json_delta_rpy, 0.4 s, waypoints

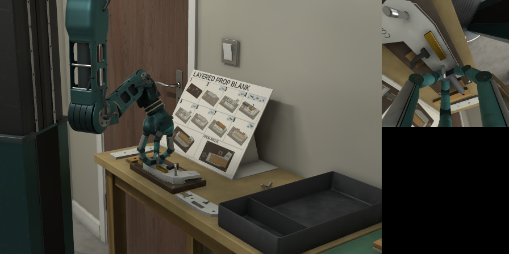R 156 250 53, -10 12 -99, -98 15 11, 21, tips 0 -12 152, 25 15 153, -13 7 155. Base. Camera 699 -1247 607, -27 92 -27, 96 28 1

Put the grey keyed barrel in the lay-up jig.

{"arm": {"position": {"x": 0.1, "y": -0.4, "z": 6.9}, "grip": 0.37, "thumb": {"thumb_x": 0.0, "thumb_y": -20.4, "thumb_z": -0.2}, "index": {"index_x": 15.0, "index_y": 8.7, "index_z": -0.3}, "middle": {"middle_x": -17.1, "middle_y": 10.2, "middle_z": -3.0}}, "base": {"forward": -0.1, "left": 0.0, "turn_left": 0.0}}
